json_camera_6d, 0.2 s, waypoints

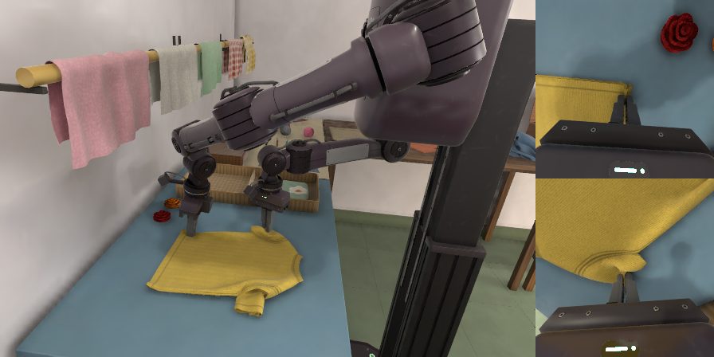R -2 141 1002, -6 91 40, -84 -26 47, 4. L -213 146 956, -19 89 41, 11 -40 91, 3. Base. Camera 547, 6 -91 -40
{"right": {"position": [-0.002, 0.141, 1.002], "rotation": [-0.535, 0.312, -0.785, -0.843, -0.263, 0.470], "gripper": 0.004}, "left": {"position": [-0.213, 0.146, 0.956], "rotation": [-0.975, -0.222, 0.021, 0.110, -0.399, 0.910], "gripper": 0.003}, "base": [0.000, 0.000, 0.000]}

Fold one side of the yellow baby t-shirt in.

{"right": {"position": [0.000, 0.143, 1.003], "rotation": [-0.528, 0.315, -0.789, -0.847, -0.256, 0.465], "gripper": 0.001}, "left": {"position": [-0.214, 0.150, 0.953], "rotation": [-0.975, -0.223, 0.024, 0.114, -0.398, 0.910], "gripper": 0.001}, "base": [0.000, 0.000, 0.000]}
